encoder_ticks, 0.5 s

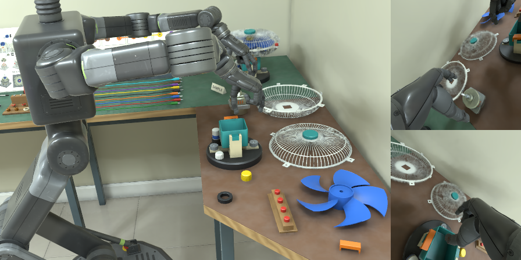R joints 105 35 -112 108 -122 73 -84, 515 -138 150, 0 0 -100, 97 -25 0, 37, tips 17 12 125, 15 84 126, 6 44 74, -10 40 66, -22 39 59. L joints 78 39 -72 84 76 -61 4, 586 145 157, 0 -1 -100, -77 64 -1, 94, tips 15 8 124, 24 -101 126, 6 -102 125, -10 -40 66, -21 -39 60. Torso joints 314. Camera 110 -1194 688, 19 86 -47, 96 -26 -7
3245,2442,769,3278,659,2881,1096,37,17,12,125,15,84,126,6,44,74,-10,40,66,-22,39,59,2930,2489,1230,3005,2913,1359,2090,94,15,8,124,24,-101,126,6,-102,125,-10,-40,66,-21,-39,60,314

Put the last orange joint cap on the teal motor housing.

3261,2622,728,3264,644,2806,984,40,16,9,124,15,84,126,6,43,74,-10,40,66,-21,39,59,2930,2489,1231,3004,2914,1359,2089,94,15,8,124,24,-102,125,6,-102,125,-10,-40,66,-21,-39,60,313
